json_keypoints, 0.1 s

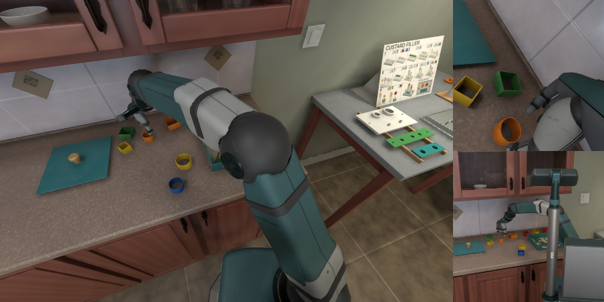R 476 529 975, 0 -1 -100, 64 77 -1, 31, tips 15 15 124, 15 78 125, 7 44 74. Base. Head 6 50. Camera 17 182 1426, 64 7 -76, 11 -99 0
{"arm": {"points": [477.0, 529.4, 1094.5, 460.2, 508.7, 974.7, 492.8, 548.3, 974.3], "thumb": [15.1, 14.8, 124.4], "index": [14.7, 78.4, 125.2], "middle": [6.6, 43.7, 74.2]}, "base": [0.0, 0.0, 0.000], "head": [0.106, 0.867]}

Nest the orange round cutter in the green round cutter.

{"arm": {"points": [475.8, 533.1, 1090.7, 459.5, 513.3, 970.7, 492.0, 552.7, 970.7], "thumb": [14.9, 14.2, 124.4], "index": [14.7, 78.2, 125.2], "middle": [6.6, 43.7, 74.3]}, "base": [0.1, 0.0, 0.000]}
